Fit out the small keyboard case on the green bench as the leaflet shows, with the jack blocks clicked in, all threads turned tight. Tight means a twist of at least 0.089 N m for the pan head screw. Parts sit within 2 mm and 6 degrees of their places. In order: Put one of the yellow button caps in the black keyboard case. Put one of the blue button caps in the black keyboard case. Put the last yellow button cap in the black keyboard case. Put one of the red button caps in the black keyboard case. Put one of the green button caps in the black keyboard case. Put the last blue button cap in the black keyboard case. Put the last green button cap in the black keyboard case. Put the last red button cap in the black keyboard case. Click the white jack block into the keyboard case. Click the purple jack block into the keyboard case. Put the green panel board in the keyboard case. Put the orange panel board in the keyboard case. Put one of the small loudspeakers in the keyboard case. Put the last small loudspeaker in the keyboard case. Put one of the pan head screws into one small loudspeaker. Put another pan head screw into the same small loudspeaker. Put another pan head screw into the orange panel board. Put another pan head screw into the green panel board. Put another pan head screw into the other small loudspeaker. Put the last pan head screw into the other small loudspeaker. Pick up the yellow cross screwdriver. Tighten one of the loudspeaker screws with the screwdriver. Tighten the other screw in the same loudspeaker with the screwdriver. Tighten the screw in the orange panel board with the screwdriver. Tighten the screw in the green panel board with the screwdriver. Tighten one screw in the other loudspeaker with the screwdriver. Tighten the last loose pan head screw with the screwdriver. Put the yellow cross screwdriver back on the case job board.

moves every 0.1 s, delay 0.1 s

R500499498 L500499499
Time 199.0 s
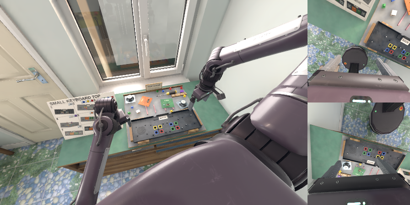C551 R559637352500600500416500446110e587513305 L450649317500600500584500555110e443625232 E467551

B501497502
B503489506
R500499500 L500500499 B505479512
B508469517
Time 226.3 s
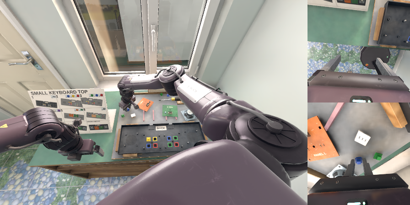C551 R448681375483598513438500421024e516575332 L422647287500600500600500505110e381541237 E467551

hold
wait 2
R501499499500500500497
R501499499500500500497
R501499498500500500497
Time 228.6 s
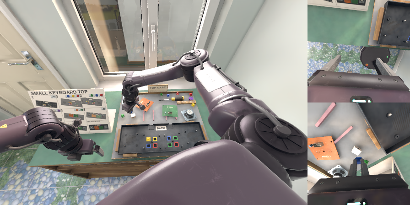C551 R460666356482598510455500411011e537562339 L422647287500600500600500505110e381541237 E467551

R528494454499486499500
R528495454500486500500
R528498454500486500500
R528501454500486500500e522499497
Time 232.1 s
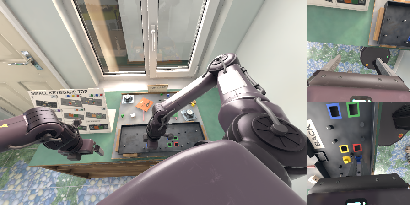C551 R488678308479598499505500400011e560567336 L422647287500600500600500505110e381541237 E467551

R501505500
R501502499
hold
hold
R500501499500500499513
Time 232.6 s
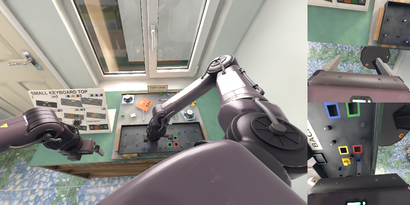C551 R488679308479598499505500400011e559568336 L422647287500600500600500505110e381541237 E467551

hold
hold
hold
hold
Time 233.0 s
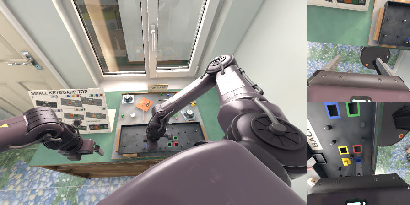C551 R488679308479598499505500400024e559568336 L422647287500600500600500505110e381541237 E467551

hold
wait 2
R501492499
R501486500
R502483501
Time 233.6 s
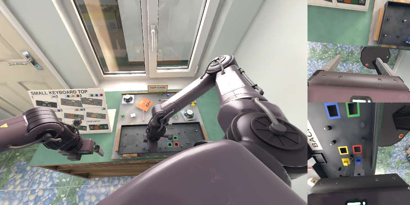C551 R488677308479598499505500400024e560567336 L422647287500600500600500505110e381541237 E467551

R506483504500501501500
R515487512501503501500
R523491521501505501500
R531493528501507501500e544496480
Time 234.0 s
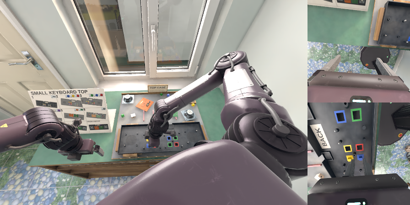C551 R493671312478598501502501400024e571563333 L422647287500600500600500505110e381541237 E467551

R536494532501508502500e548495474
R538496533501509502500e543491474
R537497534502509502500
R536497534502508502500
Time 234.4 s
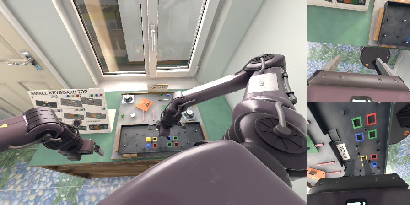C551 R508669327476597505489502401024e590560321 L422647287500600500600500505110e381541237 E467551

R537497534501508502500
R537498534501508502500
R537498534501509502500
R537499533501509503500
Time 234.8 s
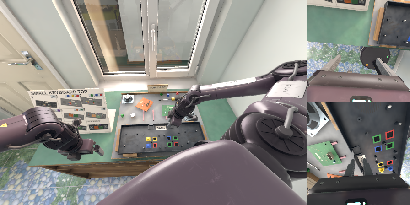C551 R525668342473596509477503403024e601558309 L422647287500600500600500505110e381541237 E467551

R536499534501508503500
R536499534501508502500
R537499533501509502500
R537500533501509503500
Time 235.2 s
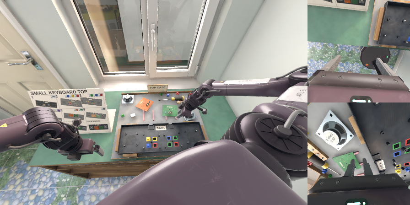C551 R541668358471595514464503407024e604558304 L422647287500600500600500505110e380541237 E467551

R537501533501508503500
R536501533501508503500
R535501533501508503500
R532501530501507503500
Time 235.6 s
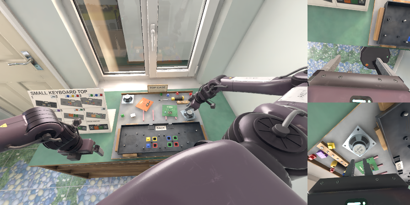C551 R557669373468593519452501412024e603558305 L422647287500600500600500505110e380541237 E467551

R528502526501506502500
R523503520501505502500
R517503515501504502500
R512503509500503501500
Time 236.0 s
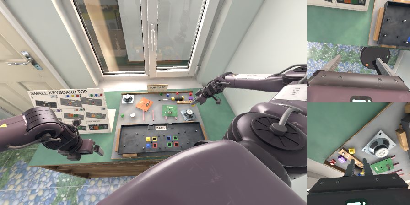C551 R569670384466592522445500416024e601559309 L422647287500600500600500505110e380541237 E467551

R506503505500502500500
R503501502
hold
hold
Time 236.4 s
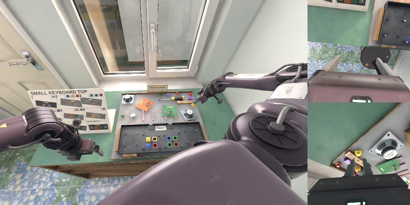C551 R572672386467591523443500418024e600559310 L422647287500600500600500505110e380541237 E467551

hold
hold
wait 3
R499503499
R499508499
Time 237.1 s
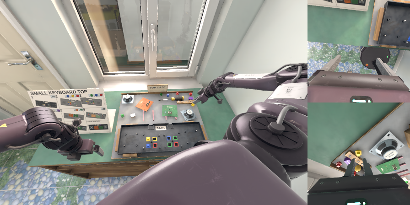C551 R572672386467591523443500418024e599559311 L422647287500600500600500505110e380541237 E467551

R500511498
R500512499501501500500
R500511499
R500508499
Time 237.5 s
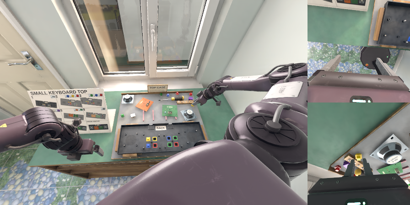C551 R572678386467591524443500418024e597561313 L422647287500600500600500505110e380541237 E467551

R500505499
R499503499
R500501498
hold
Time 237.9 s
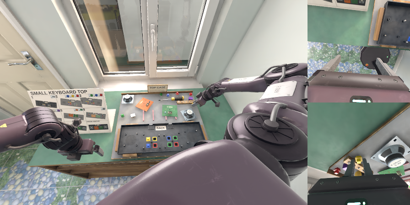C551 R572680386467591524443500418024e596562314 L422647287500600500600500505110e380541237 E467551

hold
R500498499500500500485
hold
R499499499
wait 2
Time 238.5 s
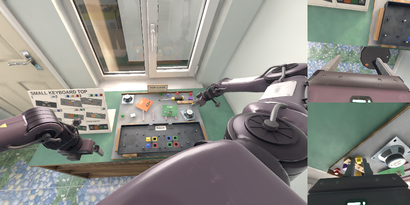C551 R572680386467591524443500418014e596562314 L422647287500600500600500505110e380541237 E467551

R500498499500500500496
hold
hold
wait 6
R498491497
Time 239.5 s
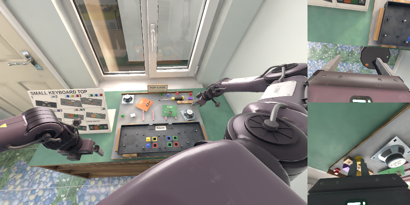C551 R572680386467591523442500418011e596562314 L422647287500600500600500505110e380541237 E467551

R496483495500499500500
R490475489500497500500
R481471481500495500500
R472472474500493499500
